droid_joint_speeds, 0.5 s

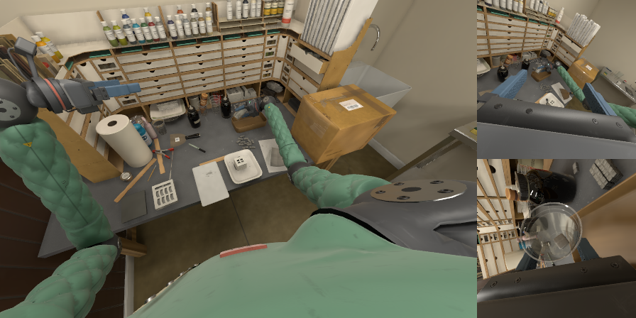R joints 32 20 1 65 -108 73 5, 973 -363 112, 49 72 -50, -6 -54 -84, 64. L joints 30 16 -2 138 -113 87 9, 622 109 576, 49 -83 -26, -81 -54 22, 110. Torso joints 849. Camera 134 -28 799, 56 -22 -80, -36 -93 0

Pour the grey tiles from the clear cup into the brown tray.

[-0.05, -0.14, 0.25, -0.04, 0.14, -0.04, 0.99, 0.43, 0.00, 0.00, 0.00, 0.00, 0.00, 0.00, 0.00, 0.00, 0.000]
